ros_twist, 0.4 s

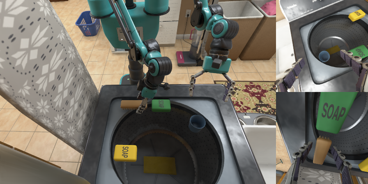R 648 88 31, 0 -34 -94, 100 0 0, 69. L 685 370 131, 56 -12 -82, -21 -98 0, 116. Camera 1040 142 629, -61 -9 -79, -5 100 -7

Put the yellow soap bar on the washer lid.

right_twist: {linear: {x: -0.001, y: -0.002, z: 0.055}, angular: {x: 0.00, y: 0.00, z: 0.00}}
right_gripper: {position: 0.070}
left_twist: {linear: {x: 0.000, y: 0.000, z: 0.000}, angular: {x: 0.00, y: 0.00, z: 0.00}}
left_gripper: {position: 0.116}
